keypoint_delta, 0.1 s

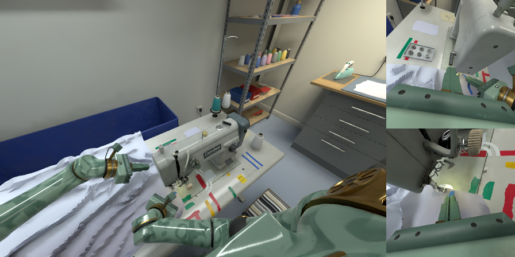R -101 638 245, 19 69 70, 88 19 -43, 1. L -203 508 317, 71 58 40, 52 -5 -85, 0. Base. Head -28 42. Camera 673, 0 67 74, 100 0 0

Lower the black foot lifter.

R499512501503497502495497505 L500500500 B500500500
